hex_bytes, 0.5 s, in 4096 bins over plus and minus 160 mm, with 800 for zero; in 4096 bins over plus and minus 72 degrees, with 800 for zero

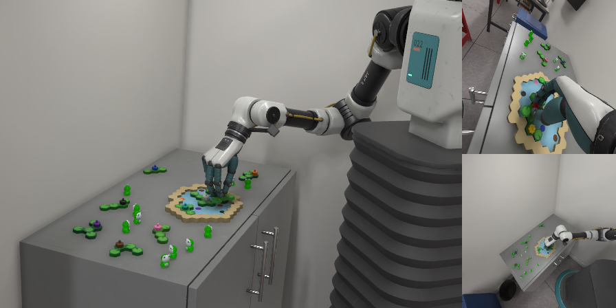R 16 560 1428, 0 100 0, -68 0 -73, 10, tips 15 33 124, 24 58 125, 7 58 126, -10 44 56, -22 42 51. Base. Camera 607, 2 31 95, 100 -7 0

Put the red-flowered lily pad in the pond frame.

80780F8327DF8117D2FFF800800800800800800800800800800800800800800800800800800
